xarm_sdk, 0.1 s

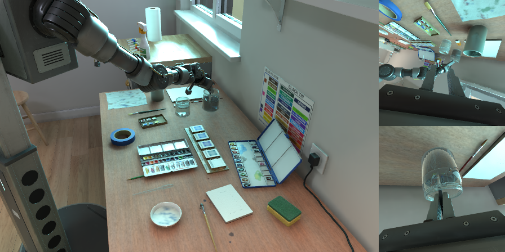R 783 -326 114, 69 -12 -72, 17 99 0, 6. L 581 103 223, 12 -87 -47, 98 18 -9, 26. Base. Camera -455 -1044 786, 70 48 -53, 57 -82 0
right.set_servo_cartesian([783.0, -325.9, 114.2, -180.0, 44.2, 170.2])
right.set_gripper_position(50)
left.set_servo_cartesian([581.2, 102.9, 222.7, -168.9, 61.3, 110.3])
left.set_gripper_position(203)
base.move(0.0, 0.0, 0.0)

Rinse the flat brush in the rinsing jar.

right.set_servo_cartesian([791.9, -312.6, 114.1, -180.0, 44.1, 170.2])
right.set_gripper_position(0)
left.set_servo_cartesian([581.9, 103.8, 222.1, -168.8, 61.3, 110.4])
